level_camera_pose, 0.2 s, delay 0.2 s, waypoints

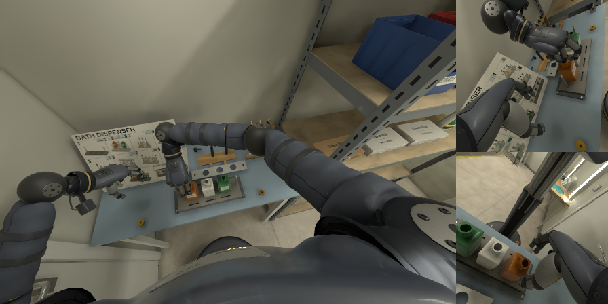R -165 577 250, 1 100 1, 22 0 -98, 63, tips 15 6 125, 23 89 126, 6 78 123, -10 40 66, -22 39 59. L -351 524 214, 0 100 0, -52 0 -85, 62, tips 15 -8 125, 24 -85 125, 6 -85 125, -10 -40 66, -21 -39 60. Base. Camera 740, 0 82 57, 100 0 0
R459644312501600501522500402063t500500500i500500500m500500500r500500500l500500500 L412631304500600500448500415062t500500500i500500500m500500500r500500500l500500500 B500500500

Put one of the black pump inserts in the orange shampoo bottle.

R459644312500600500522500403071t501482498i493517497m500465452 L412631304501600500449500414062i500499500r500500499l500500499
